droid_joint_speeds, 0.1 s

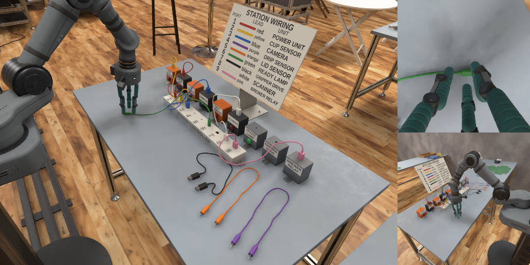R joints -37 24 39 111 0 41 -100, 500 197 37, -10 8 -99, -99 -6 10, 33. Torso joints 754. Base. Camera 180 -791 694, 45 65 -62, 82 -57 0

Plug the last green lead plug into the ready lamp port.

[-0.01, 0.02, 0.14, 0.03, 0.10, -0.20, -0.02, 0.74, 0.000, 0.000, 0.000, 0.00]
